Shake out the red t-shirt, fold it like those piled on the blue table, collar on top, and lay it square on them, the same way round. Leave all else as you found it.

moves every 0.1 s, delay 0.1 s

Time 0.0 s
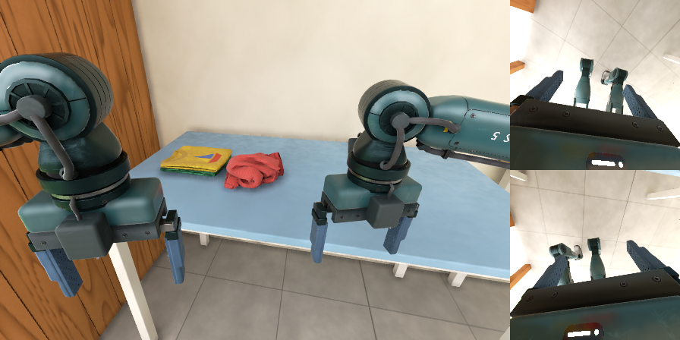C528 R537576315500600499599500513110e607532292 L462567297501600499599499513110e390523275 E492528

hold
B503500498
B511500493
B522500487
B533500480
B543500474
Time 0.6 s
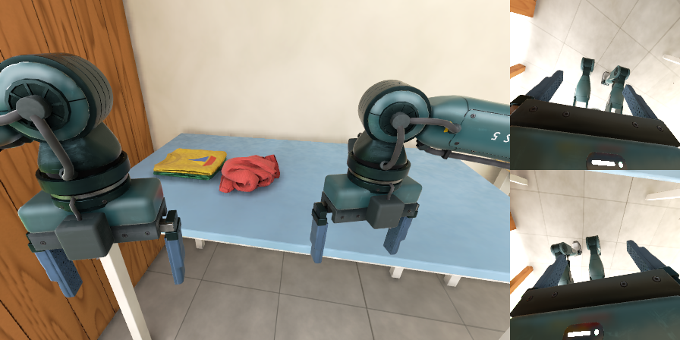C528 R537576315500600499599500513110e607532293 L462567297501600500599499513110e390523276 E492527

B551500469
B557500466
B561500463
B564499461
B565499460
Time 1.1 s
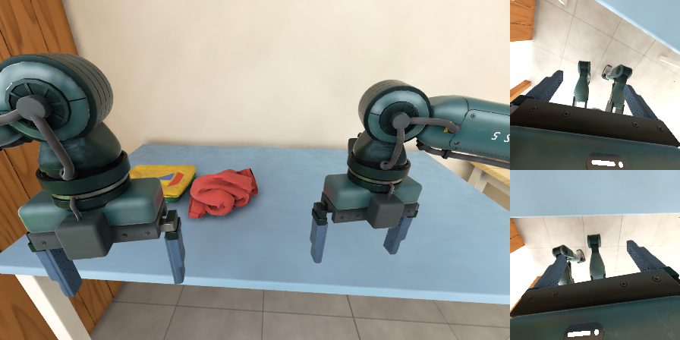C528 R537576315500600499599500513110e608532293 L462567297501600500599499513110e390523275 E492528

B564499461
B561499463
B556499466
B549500470
B542500474
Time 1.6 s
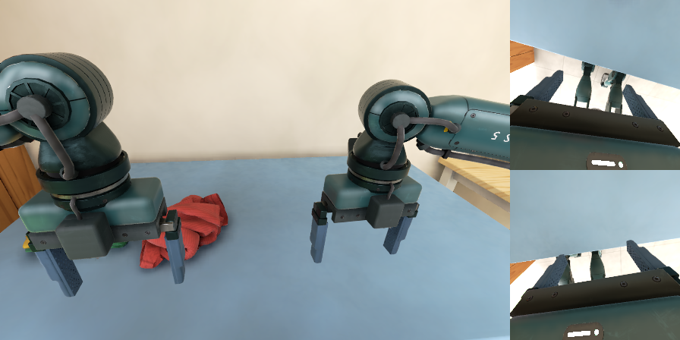C528 R537576315500600499599500513110e607532291 L462567297501600499599499513110e389523271 E492528

B533500480
B522500486
B511500493
hold
hold
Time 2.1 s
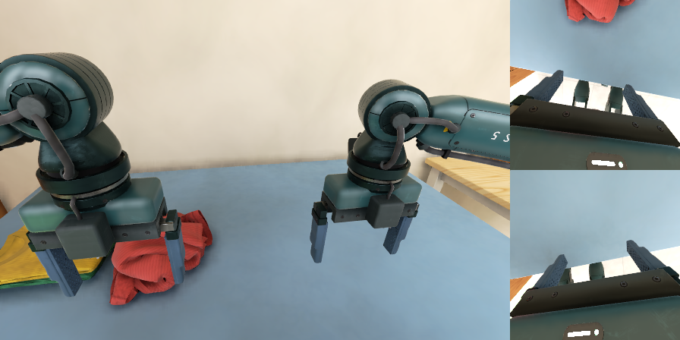C528 R537576315500600499599500513110e607532292 L462567297501600499599499513110e390523275 E492528

hold
hold
hold
E508508
E528530
E550555
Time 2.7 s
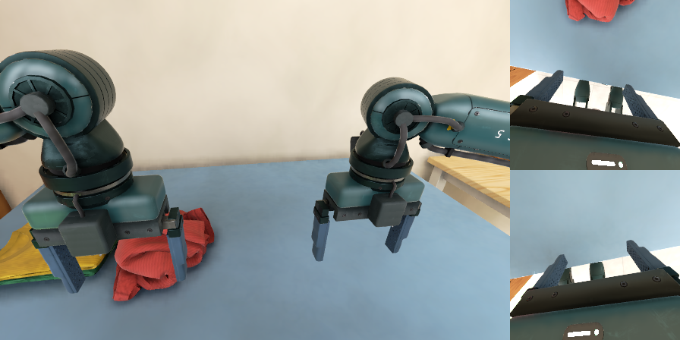C529 R539575314500600499599500511110e609531290 L463567298501600499599499511110e391522277 E493529

E562568
E552557
hold
hold
hold
